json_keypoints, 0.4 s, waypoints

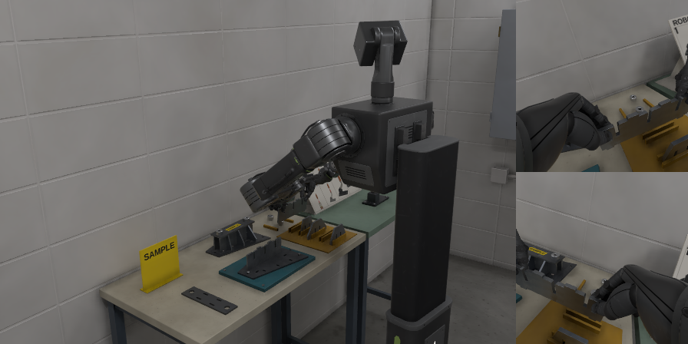R 574 -231 143, 3 45 -89, 99 9 7, 1, tips 12 31 105, 22 43 106, 5 45 104, -8 35 47, -18 35 42. L 553 -73 143, 16 -43 -89, -98 -19 -8, 1, tips 12 -30 104, 19 -44 106, 5 -45 105, -8 -35 47, -18 -35 43. Base. Camera -804 1242 870, 72 -63 -29, -67 -74 -3
{"right": {"points": [571.4, -285.5, 249.6, 564.2, -232.0, 141.9, 584.8, -230.1, 143.5], "thumb": [12.4, 30.6, 105.2], "index": [21.7, 43.0, 105.7], "middle": [4.6, 44.8, 104.4], "ring": [-8.2, 35.4, 47.1], "little": [-18.3, 35.2, 42.4]}, "left": {"points": [533.6, -21.4, 250.0, 542.3, -75.0, 142.5, 563.0, -71.0, 144.2], "thumb": [12.2, -30.5, 104.4], "index": [19.1, -43.8, 105.8], "middle": [5.3, -44.6, 104.9], "ring": [-8.1, -35.1, 47.1], "little": [-18.2, -35.5, 42.7]}, "base": [0.0, 0.0, 0.000]}

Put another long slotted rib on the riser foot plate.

{"right": {"points": [497.3, -142.6, 288.2, 485.5, -89.1, 181.0, 505.4, -87.2, 181.6], "thumb": [14.2, 51.9, 97.1], "index": [18.1, 34.0, 102.0], "middle": [4.3, 39.5, 101.9], "ring": [-8.2, 36.0, 47.1], "little": [-18.0, 35.2, 42.3]}, "left": {"points": [460.6, 122.9, 288.2, 463.7, 68.8, 180.7, 483.4, 72.5, 181.3], "thumb": [14.4, -48.3, 97.5], "index": [17.4, -35.6, 102.6], "middle": [4.6, -37.4, 101.1], "ring": [-8.1, -35.2, 47.0], "little": [-18.0, -35.5, 42.7]}, "base": [0.0, -0.1, 0.000]}
